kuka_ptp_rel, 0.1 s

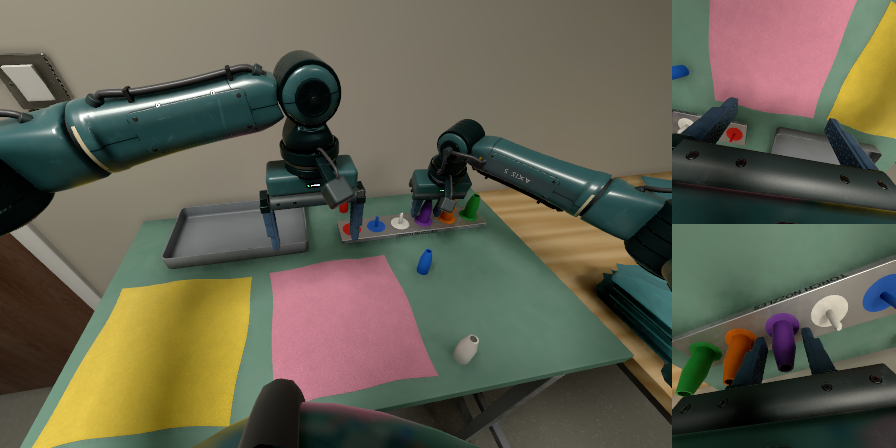R joints 72 50 -71 84 -112 81 -140, 576 -317 42, 27 -3 -96, 13 99 1, 44. L joints 97 8 -84 90 97 -97 83, 415 -38 160, 0 0 -100, 0 100 0, 110. Torso joints 333. Base. Head -10 41. Camera 112 -15 449, 74 -13 -66, -18 -98 0

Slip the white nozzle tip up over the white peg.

R: PTP_REL {A1 1.56, A2 0.08, A3 0.54, A4 0.29, A5 0.82, A6 1.89, A7 -0.14}
